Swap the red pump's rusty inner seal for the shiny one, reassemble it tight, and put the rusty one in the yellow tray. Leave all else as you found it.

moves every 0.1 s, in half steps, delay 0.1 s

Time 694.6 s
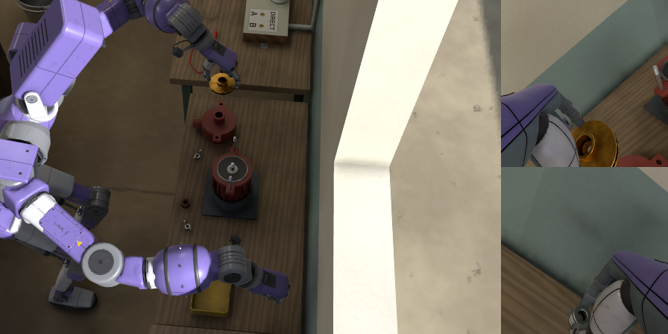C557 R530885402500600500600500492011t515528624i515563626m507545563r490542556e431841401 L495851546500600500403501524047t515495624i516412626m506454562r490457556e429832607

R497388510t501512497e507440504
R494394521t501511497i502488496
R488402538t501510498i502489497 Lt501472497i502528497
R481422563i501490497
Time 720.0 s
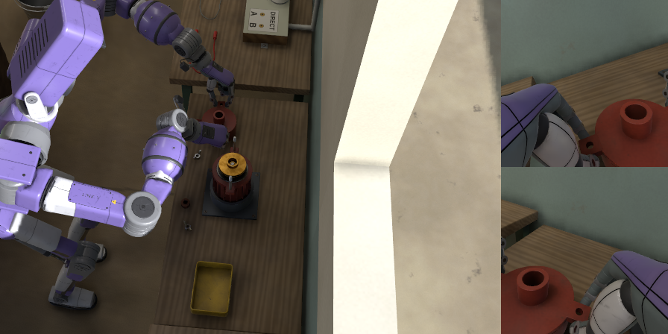C557 R491898529506594534600497491009t516530624i515564625m506543573r490540565e446855441 L494898564501594466400503507009t515470624i516436625m506456573r490460565e406842620

Rt503534485i505468485m500500497r500500497 Lt503466485i505532485m500500497r500500497
Rm500500497 Lm500500497
Rm500500497r500500497 Lt504467485m500500497r500500497
Rm500500497 Lm500500497r500499497
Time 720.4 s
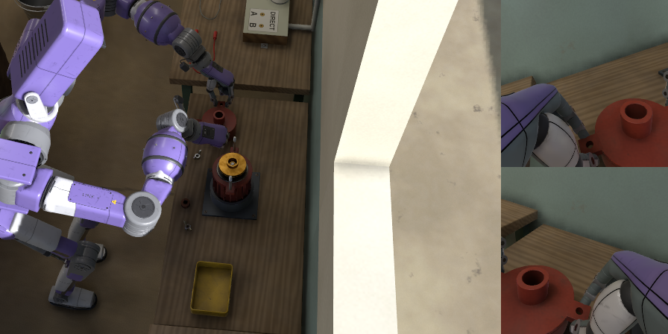C557 R491898529506594534600497491007t515531624i516564625m506544569r490540561e446855441 L494898564501594466400503507007t515469624i516437625m506456569r490460561e406842620

Rm500500497r500501497
L500500500m500500497r500499497
R500490500m500500497r500501498 L500492500
R500478500 L500480500
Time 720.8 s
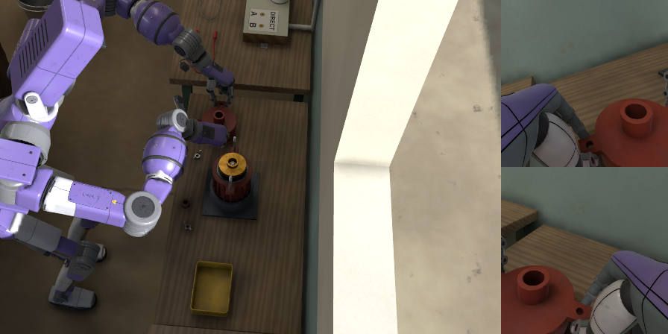C557 R491898529506594534600497491007t515531624i515564625m506544566r490541558e446855441 L494898564501594466400503507007t516469624i516437625m506456566r490459558e406842620

R500460500 L500460500m500499498r500499499e497482503
R499440498t505534484m500501499r500501499 L500438500
R499414498 L499414502
R499402498e512448502 L499402502
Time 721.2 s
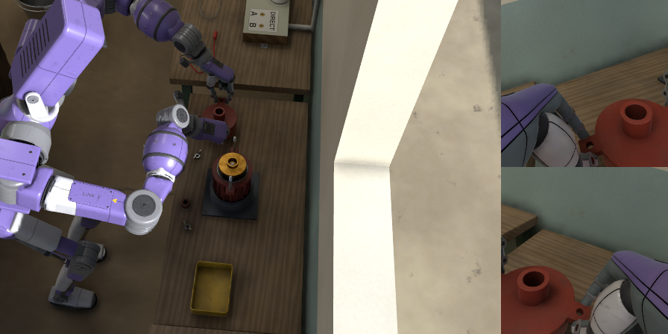C557 R491891529506594534600497491007t515531624i515564625m506544563r490542556e447852441 L494891564500594466400503507008t515469624i516437625m506455563r490458556e405839620

R500398500e511442503 L499396502
R499398498e508444507 L500396500
R499398498e506448508 L500396500
R499400496e505444506 L501398498
